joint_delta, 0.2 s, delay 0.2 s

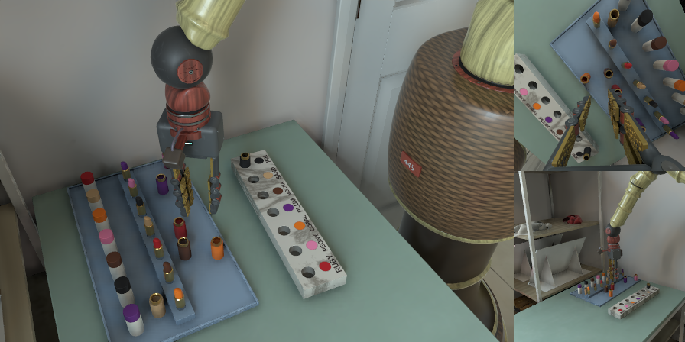R joints 2 37 16 91 -1 35 121, 647 -26 885, -1 -1 -100, 84 -55 0, 35. Torso joints 274. Base. Camera 799 549 1480, -31 -68 -67, -91 42 0

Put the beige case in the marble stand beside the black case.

R441587461376504571700500 B500500500
